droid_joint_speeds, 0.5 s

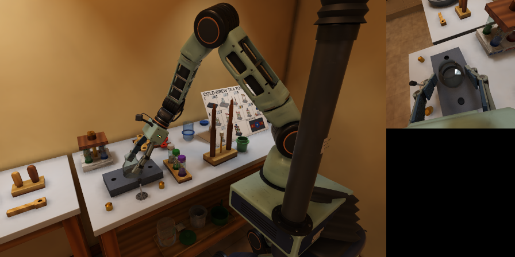R joints -45 34 -29 116 85 48 49, 461 332 819, 9 62 -78, 99 -11 3, 82. Torso joints 245. Base. Camera -260 537 1278, 76 -51 -40, -56 -83 -1

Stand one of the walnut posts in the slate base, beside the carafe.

[0.05, -0.33, -0.16, 0.13, -0.33, 0.08, 0.20, 0.40, 0.000, 0.000, 0.000, 0.000]
